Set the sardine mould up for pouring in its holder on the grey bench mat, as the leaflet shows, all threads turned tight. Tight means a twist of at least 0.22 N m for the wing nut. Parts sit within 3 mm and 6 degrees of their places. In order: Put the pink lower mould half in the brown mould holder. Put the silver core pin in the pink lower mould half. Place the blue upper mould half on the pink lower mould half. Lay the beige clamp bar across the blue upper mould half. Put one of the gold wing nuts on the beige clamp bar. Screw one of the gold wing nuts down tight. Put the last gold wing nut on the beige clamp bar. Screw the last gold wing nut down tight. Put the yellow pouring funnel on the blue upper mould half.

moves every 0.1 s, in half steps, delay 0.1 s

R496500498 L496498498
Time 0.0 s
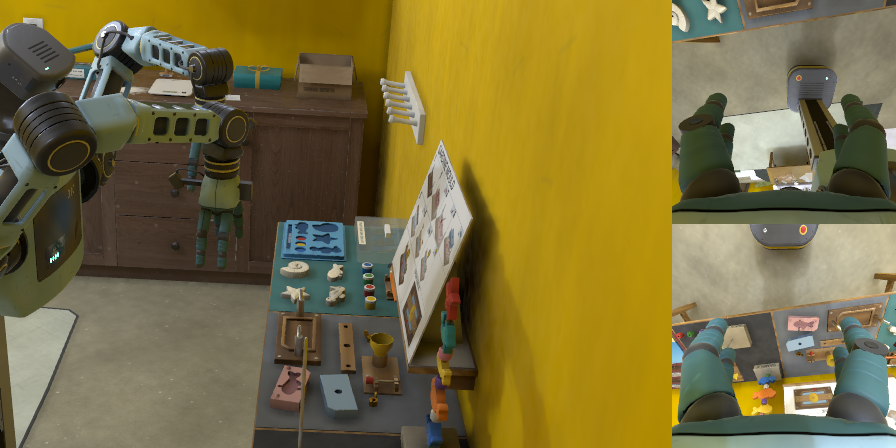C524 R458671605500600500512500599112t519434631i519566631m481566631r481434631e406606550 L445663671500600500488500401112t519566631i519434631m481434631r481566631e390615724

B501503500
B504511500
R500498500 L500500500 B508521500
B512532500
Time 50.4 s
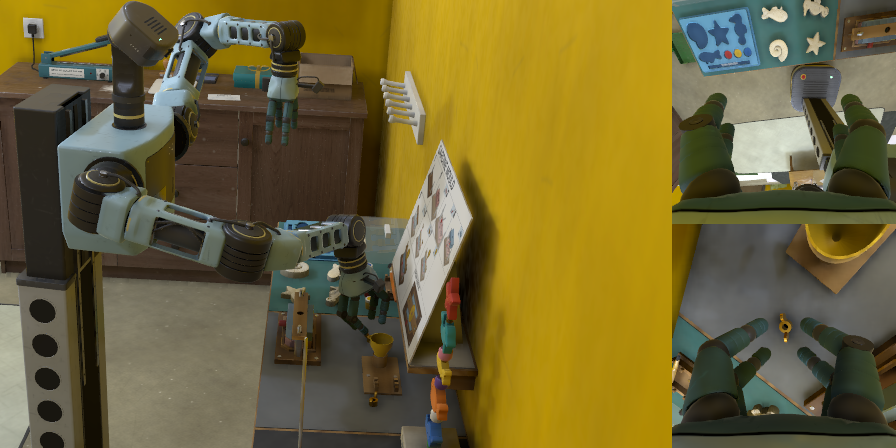C524 R531745673529596500423523440030t518477631i519524631m481523631r481477631e467678614 L476663747500600500489500401112t519566631i519434631m481434631r481566631e419622796

R506532498t500502500i500498500m500499500r500501500
Rt500506499i500492498m500491498r500509498
Rt500499501i500502501m500501501r500499501
Ri500502501m500503501r500497501
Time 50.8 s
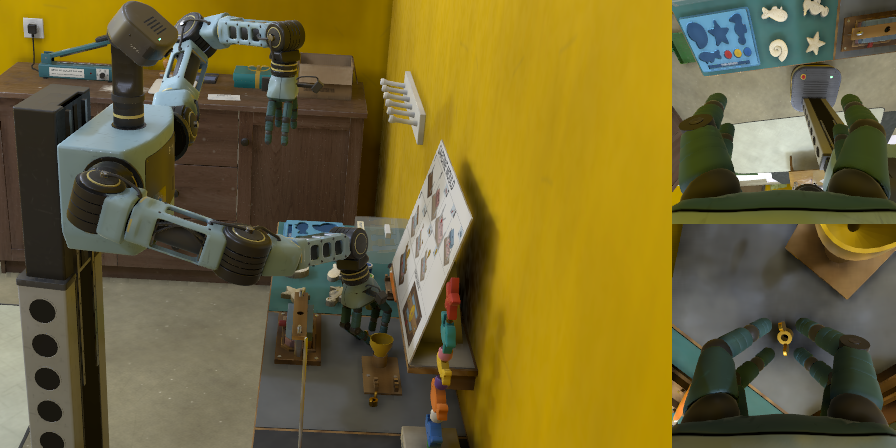C524 R532750673529596500424523440021t519481630i519518630m481517630r481483630e466681617 L476663747500600500489500401112t519566631i519434631m481434631r481566631e419622796

Rm500505502
Ri500501501m500506502
Rt500505500i500496500m500499501r500504500
Rm500498501
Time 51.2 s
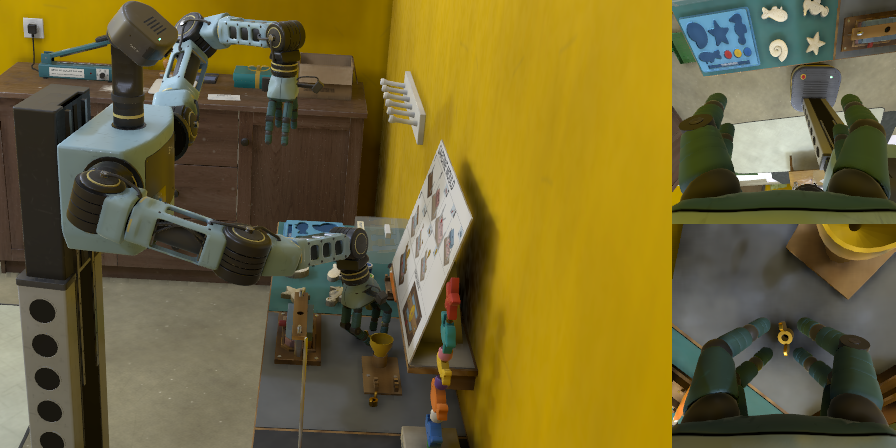C524 R532750673529596500424523440026t519479631i519521631m481518630r481479631e466681617 L476663747500600500489500401112t519566631i519434631m481434631r481566631e419622796

Rt500505500i500495500r500505500
Rt500505500i500496500m500497501r500505500
Rt500505500i500496500m500497501r500504500
Rt500505500i500496500m500501501r500505500
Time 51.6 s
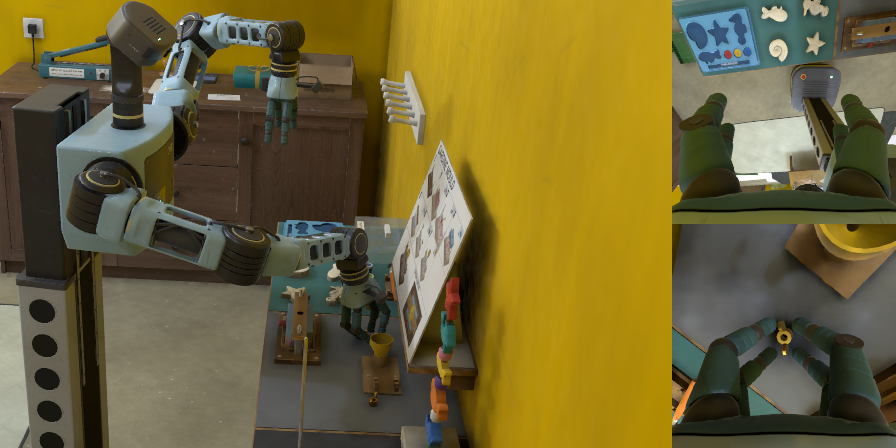C524 R532750673529596500424523440015t519485631i519516631m481517630r481484631e466681617 L476663747500600500489500401112t519566631i519434631m481434631r481566631e419622796

Rt500505500i500496500r500505500
Rt500505500i500496500m500502500r500505500
Rt500505500i500496500r500505500
Rt500505499i500496500r500505500
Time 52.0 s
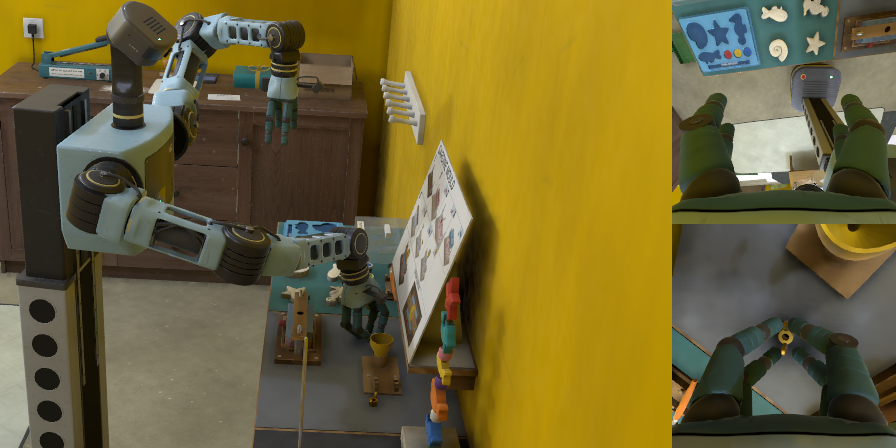C524 R532750673529596500424523440003t519492631i519511631m481517630r481490631e466681617 L476663747500600500489500401112t519566631i519434631m481434631r481566631e419622796

Rt500501500i500501500r500505500
Rt500510495i500485493m500486495r500514493
Rt500520488i500470481m500471485r500526481
Rt500526482i500461470m500463476r500533472
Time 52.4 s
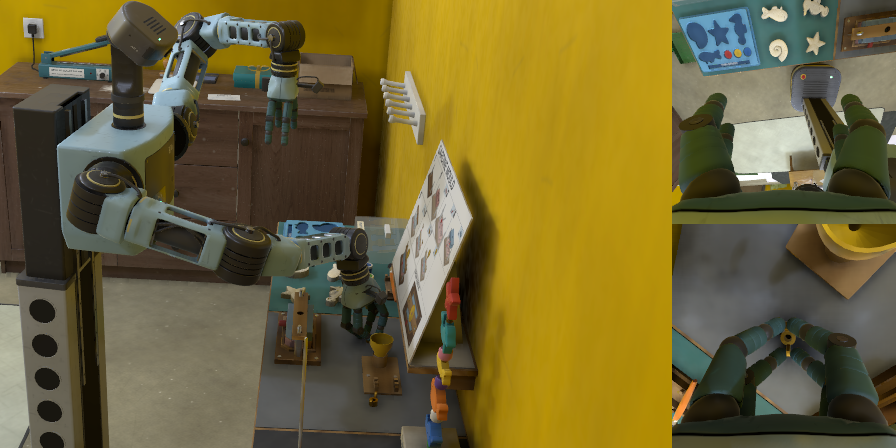C524 R532750673529596500424523440000t519495631i519510631m481513629r481498629e466681617 L476663747500600500489500401112t519566631i519434631m481434631r481566631e419622796

R494486499t500523485i500465474m500470481r500527478
R487462499t500524484i500462471m500467479r500529476
R476430499500498500500t500520488i500468478m500474485r500523483
R462400501500494500500t500517490i500471482m500478488r500520487
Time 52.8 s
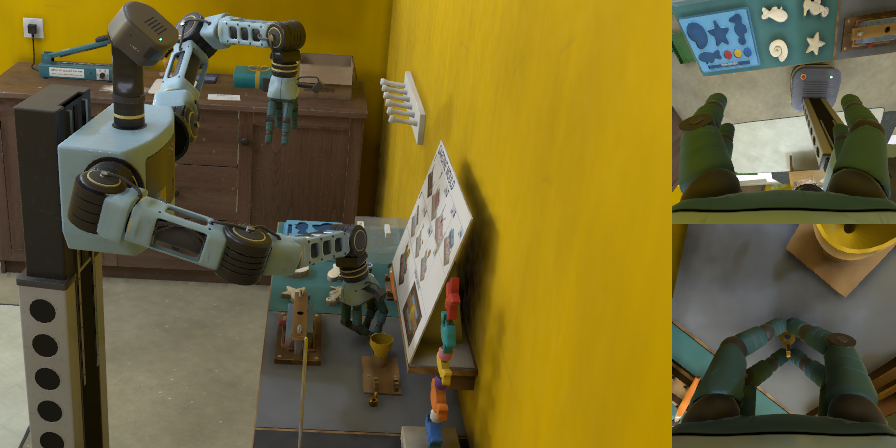C524 R532747673529596500424524440000t519496630i519509630m481511629r481499628e466680616 L476663747500600500489500401112t519566631i519434631m481434631r481566631e419622796

R442386510495476503500t499520488i500468478m500474485r500523483
R419388523489452505500t499522486i500464474m500471482r500526480
R400404538484426508500t499524483i500462470m500468478r500529476
R388426551481404511500
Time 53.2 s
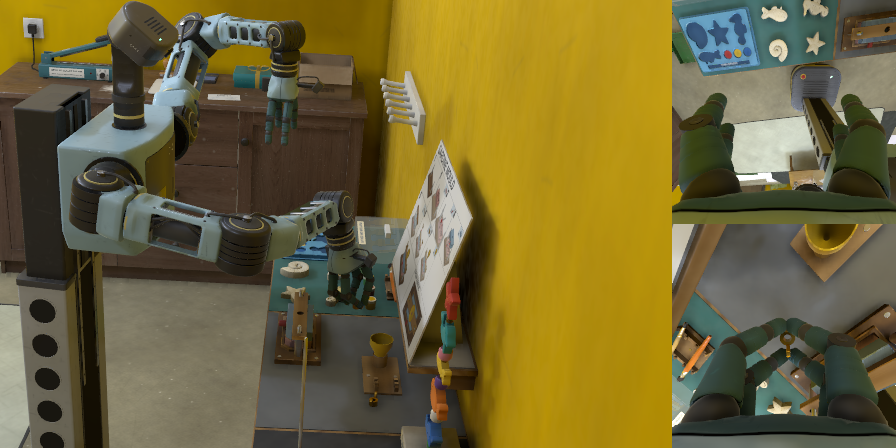C524 R521729675528596502435521427000t519496630i519509630m481511629r481499628e467672609 L476663747500600500489500401112t519566631i519434631m481434631r481566631e419622796

R384446556479392512500
R385458555481390511500t500524484r500529477
R400468548484402508500
R419474537487422506500
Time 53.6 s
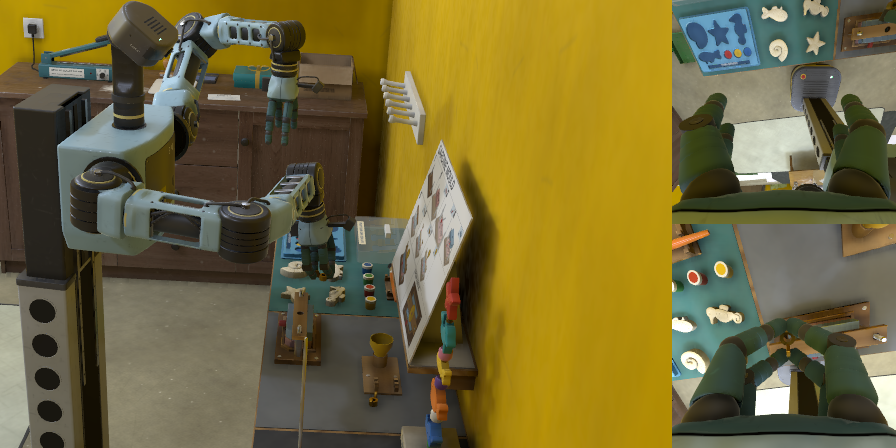C524 R504720684522597505481509402000t519496629i519509630m481511629r481499628e467666609 L476663747500600500489500401112t519566631i519434631m481434631r481566631e419622796

R446482527493446504500
R468490514498470504500
R486496504499488503500t500522486i500464473m500471481r500526480
Rt500517491i500471481m500478488r500519488
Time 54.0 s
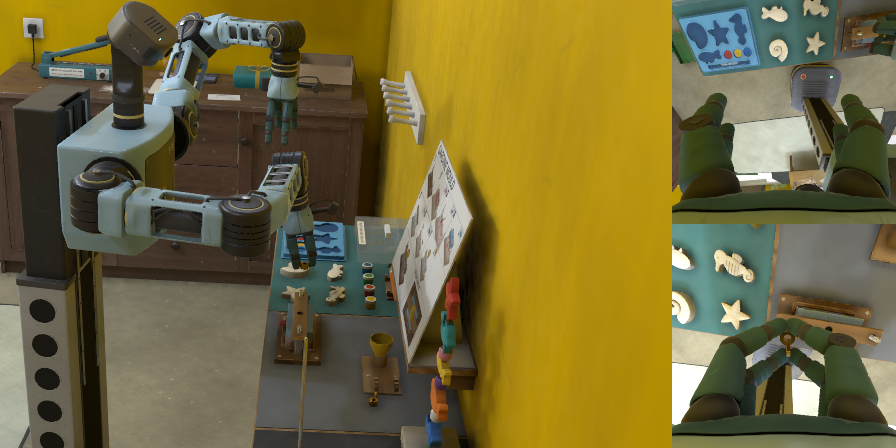C524 R493717689517598507519504402000t519496629i519509630m481511629r481499628e468664611 L476663747500600500489500401112t519566631i519434631m481434631r481566631e419622796

Ri500470481
hold
R497502499
R496510501501500494500
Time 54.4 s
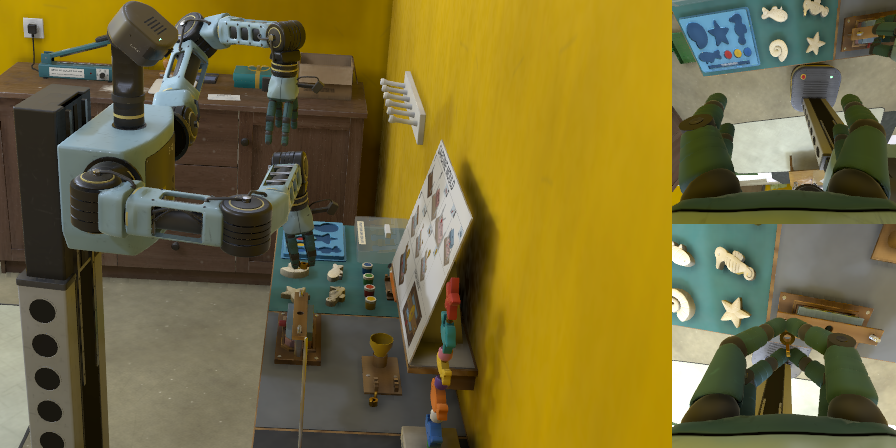C524 R493717689516598507519504402000t519495630i519509630m481511629r481498629e468664611 L476663747500600500489500401112t519566631i519434631m481434631r481566631e419622796

R494522502501500490500
R492538503503500486500
R493552504504500485500
R494556502504500488500
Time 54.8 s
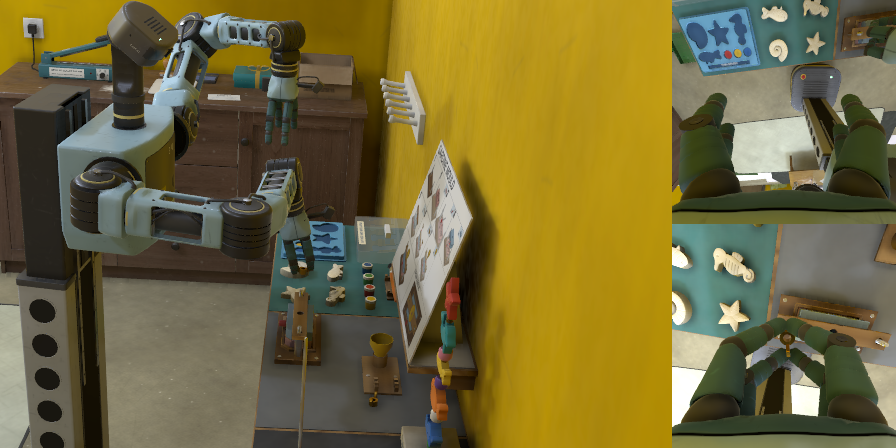C524 R493721690522597507519503402000t519495630i519509630m481511629r481498629e468665611 L476663747500600500489500401112t519566631i519434631m481434631r481566631e419622796

R496554501
R497544499r500519488
R499532498i500470480
R496518498
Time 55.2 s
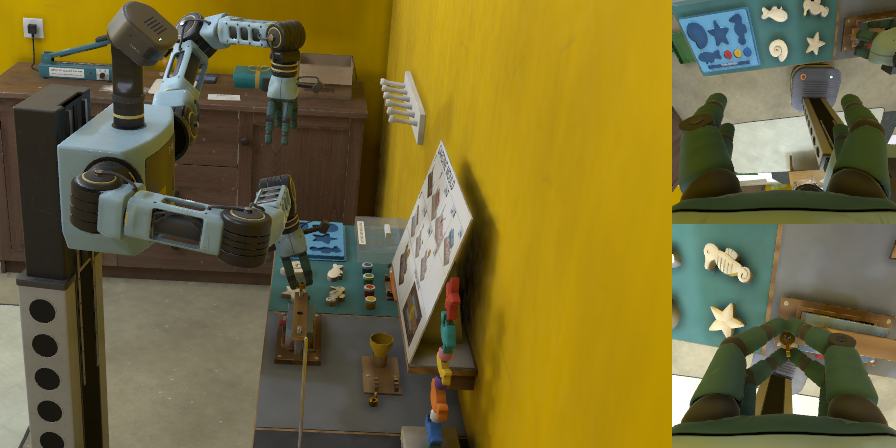C524 R493730691526596509520504402000t519495630i519509630m481511629r481498629e467669610 L476663747500600500489500401112t519566631i519434631m481434631r481566631e419622796

R498508497
R499502498
hold
hold
hold
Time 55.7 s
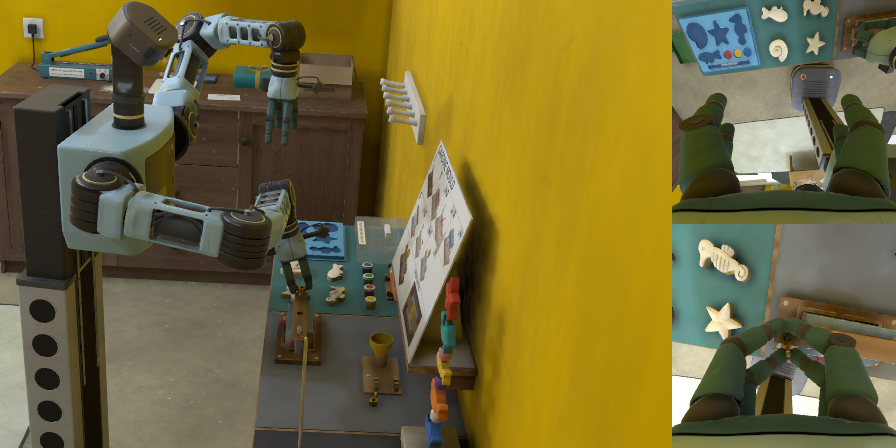C524 R493732691526596509520504402000t519495630i519509630m481511629r481498629e467670610 L476663747500600500489500401112t519566631i519434631m481434631r481566631e419622796

R497502499500508500500t499516491i500472482m500480489r500516490
R497508499500520500500t499515492i500473483m500481490r500515491
R498508501500548500500t499514492i500474484m500482491r500514492
R501506502500576500500t500514493i500475485m500483492r500513493
R502502503500598500500i500474484m500482491r500514492
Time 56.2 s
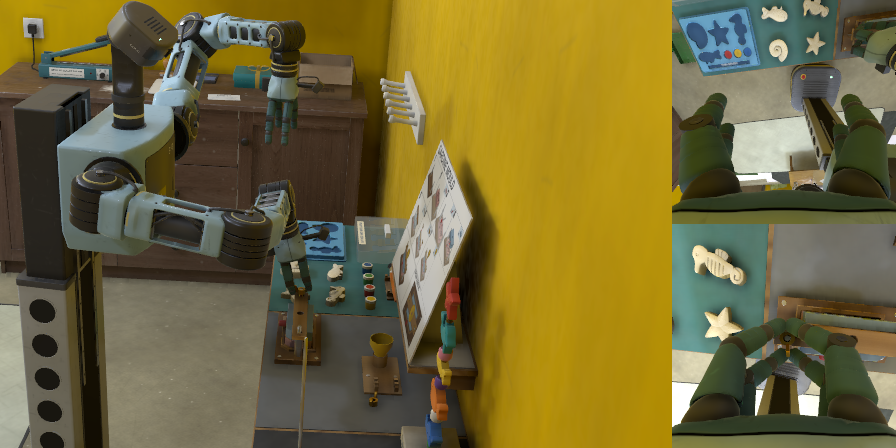C524 R493733691527596506508504400000t518495630i519509630m481512629r481498629e468671612 L476663747500600500489500401112t519566631i519434631m481434631r481566631e419622796

R502502503500610500500t500516491i500472482m500479489r500517490
R504502502499614498500t500518490i500470480m500477487r500519488
R506502501499616498500t500519489i500469478m500476486r500520487
R506502501499618498500i500469479m500476487r500520488
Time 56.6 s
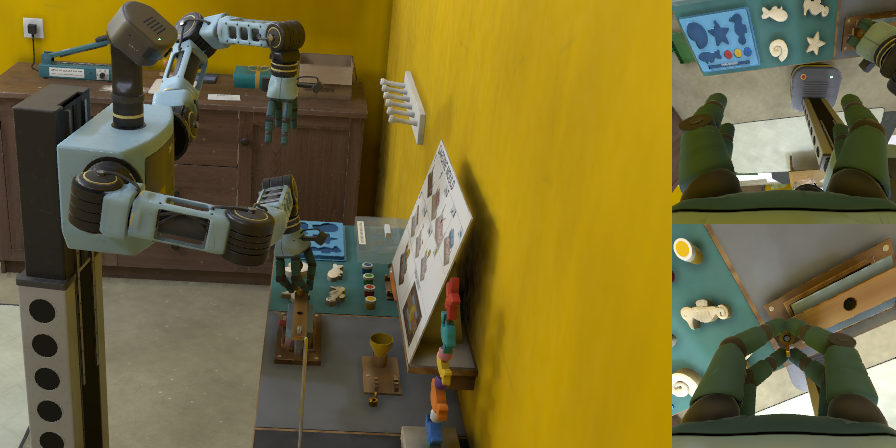C524 R493733691525596489450503414000t519495630i519509630m481511629r481498629e468673621 L476663747500600500489500401112t519566631i519434631m481434631r481566631e419622796

R504502499502616499500i500470480
R503502498502602499500
R502502496500584500500
R502502496500554500500t499518490m500477487r500519489
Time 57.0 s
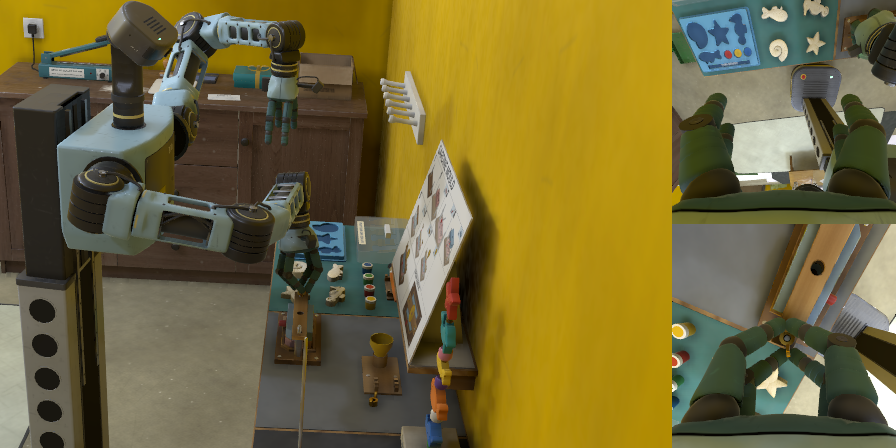C524 R494733691513596476407504464000t519495630i519509630m481511629r481498629e467676630 L476663747500600500489500401112t519566631i519434631m481434631r481566631e419622796

hold
hold
hold
hold
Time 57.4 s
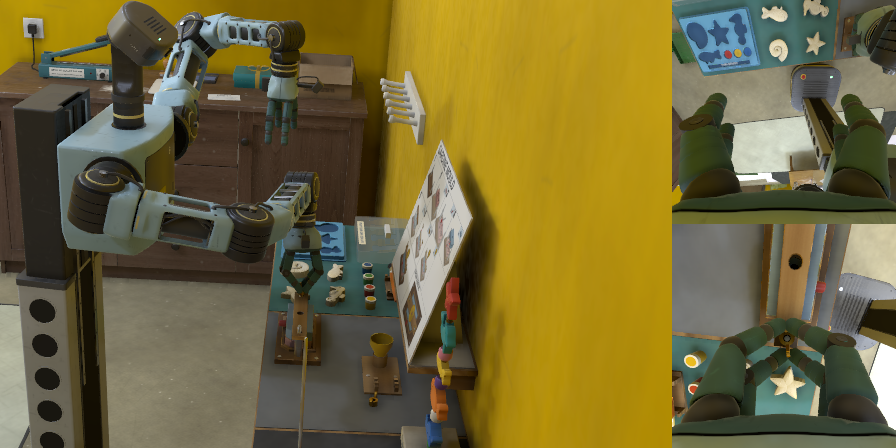C524 R494733691507596474401503487000t518495630i519509630m481511629r481498629e467677632 L476663747500600500489500401112t519566631i519434631m481434631r481566631e419622796

Rt500499500i500492498m500505499r500492502
Rm500510502r500491503
Rm500511502r500488504
R499502498i500491497m500512503r500488504
R499502498500500500500t501504498i500489495m500510501r500488503
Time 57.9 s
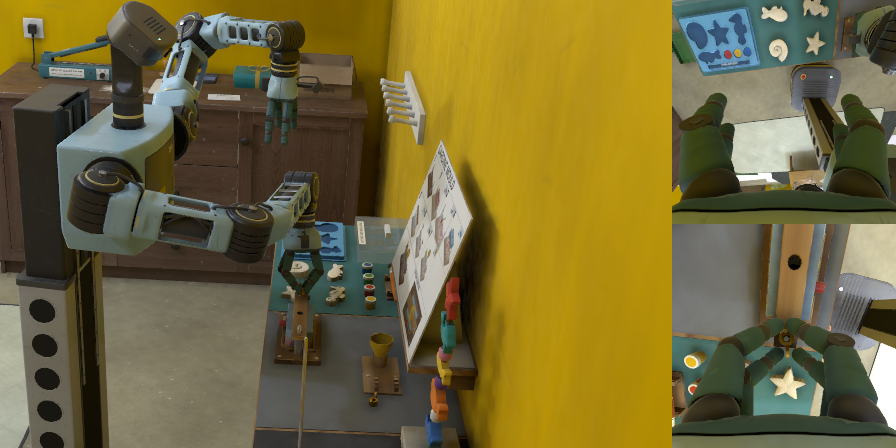C524 R494733691507596474401504487000t518492631i519509631m481518630r481491631e467677632 L476663747500600500489500401112t519566631i519434631m481434631r481566631e419622796

Rt501506497i500489495m500509500r500490502
Rt501508497i500489495m500508500r500491501
Rt500510496m500508499r500491500
hold
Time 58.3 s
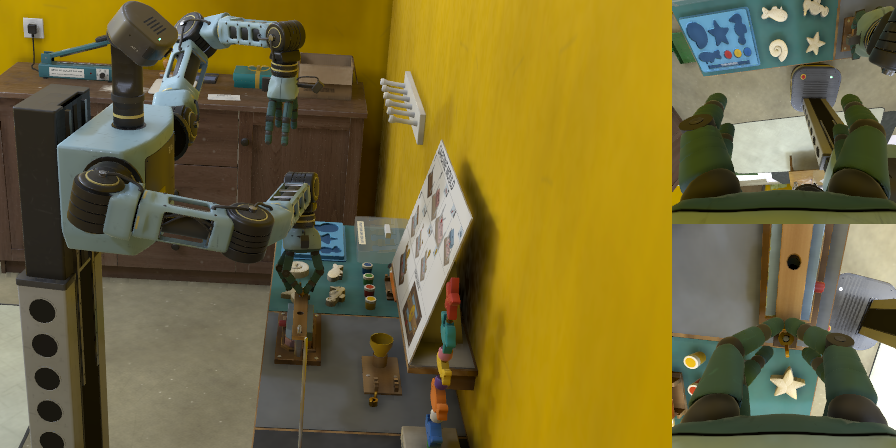C524 R494734691507596473401503487000t519493630i519508630m481530631r481478634e467677633 L476663747500600500489500401112t519566631i519434631m481434631r481566631e419622796

hold
hold
hold
R496498491508500502500
R495496482519500504500
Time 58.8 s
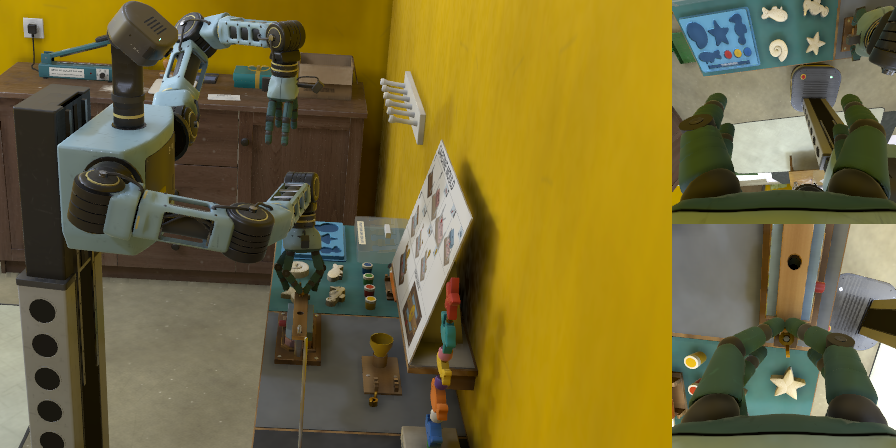C524 R494734691507596473401503487000t519494630i519509630m481535630r481472634e467677633 L476663747500600500489500401112t519566631i519434631m481434631r481566631e419622796

R492494474529500507500t500501499i500496498m500509499r500491499
R490494468532500508500t500502499i500492497
R477494472532500508500t500504498i500489495m500508499r500490499
R464494490529500507500t500506498r500490499
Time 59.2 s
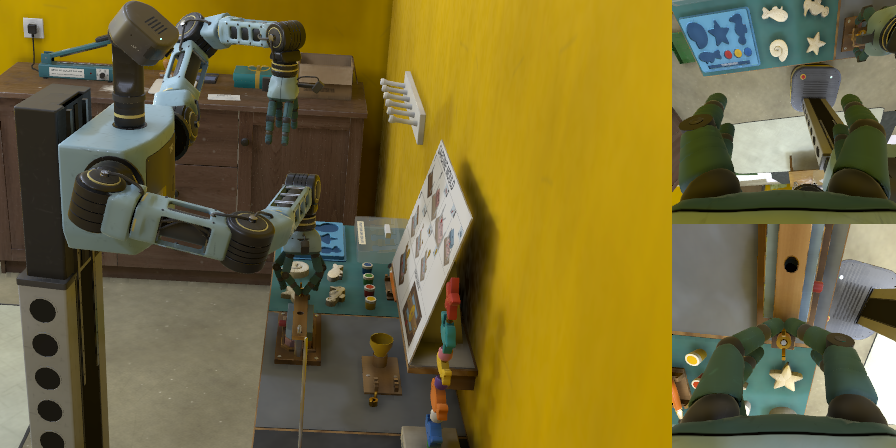C524 R493733688504599486401502488000t519493630i519506630m481541629r481466634e467679623 L476663747500600500489499401112t519566631i519434631m481434631r481566631e419622796

R457494519519500507500t500503500i500497499m500503501r500491499
R458498542t500502499i500499499r500493498
R475498556t500502499
R495500557i500498499m500500501
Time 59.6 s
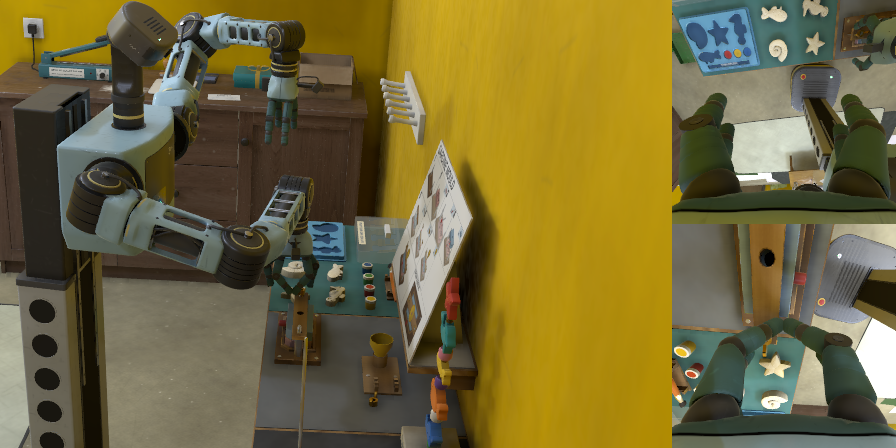C524 R488732689501600499401500488000t519493631i519506630m481545629r481457633e466682617 L476663747500600500489500401112t519566631i519434631m481434631r481566631e419622796

R521500549m500500501
R538500539502500499500
R552498520
R557498503i500498499
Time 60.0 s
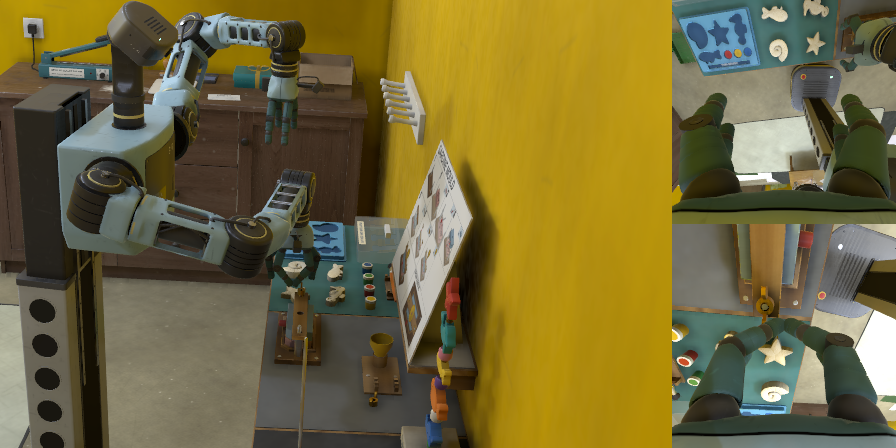C524 R489732699499600499401499488000t519494630i519507630m481546631r481454631e466681626 L476663747500600500489500401112t519566631i519434631m481434631r481566631e419622796

R554500480
R540500463
R519500449t500501500i500496499
R498500443i500492497
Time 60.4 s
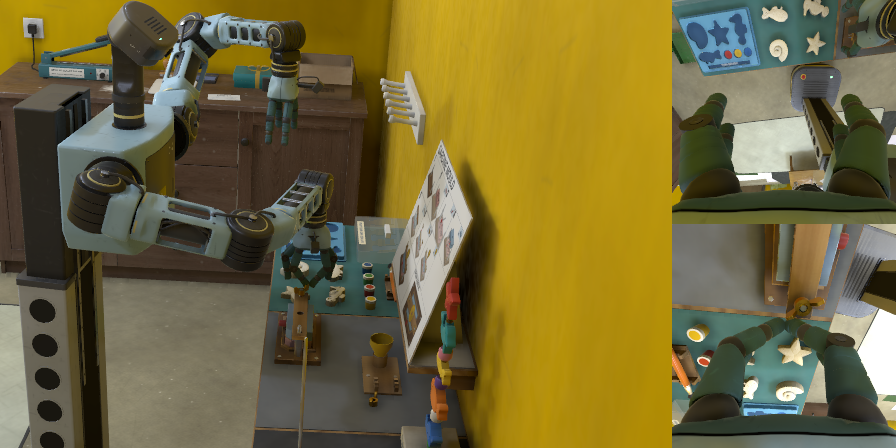C524 R498732698500600500401500488000t519494630i519508630m481546631r481454631e467679628 L476663747500600500489500401112t519566631i519434631m481434631r481566631e419622796

R475500449i500491497
R456500460i500491497
R441502480i500495498
R437502499i500499500
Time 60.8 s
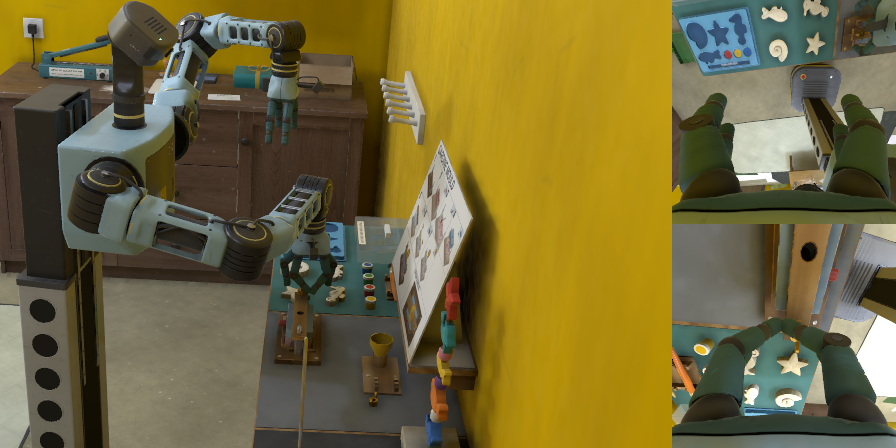C524 R496732690501600500401501488000t519492631i519503629m481546631r481454631e466680619 L476663747500600500489500401112t519566631i519434631m481434631r481566631e419622796

R445502522i500501500
R462500540
R483500550t500504498
R504498553t499506497
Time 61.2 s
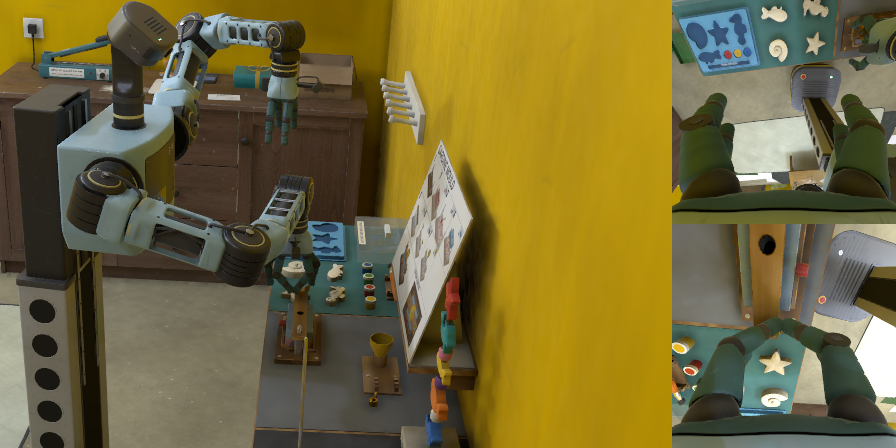C524 R487733692501600500401500488000t519492631i519504629m481546631r481454631e466681619 L476663747500600500489500401112t519566631i519434631m481434631r481566631e419622796

R527498544t499507496
R546500532t498507497
R556500508t500501499i500497499
R556500487t500499501
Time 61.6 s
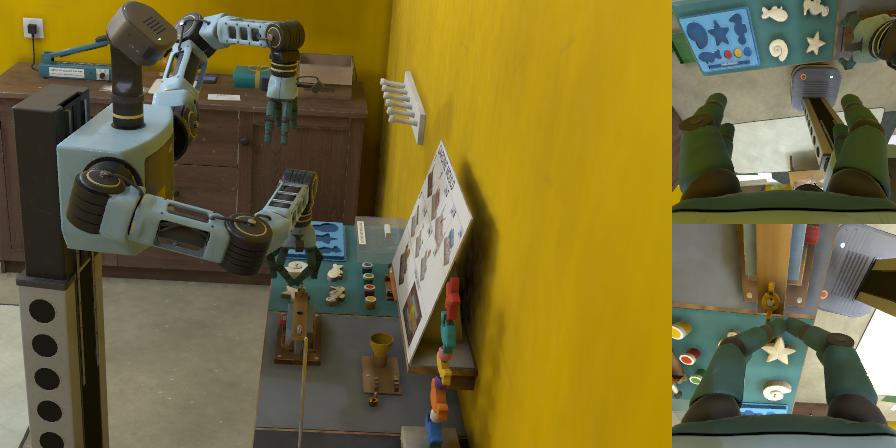C524 R490732700500600499401500488000t518496629i519508630m481546631r481454631e466680628 L476663747500600500489500401112t519566631i519434631m481434631r481566631e419622796

R544500466
R528500452i500494498
R505500446i500492496
R483500446i500489495
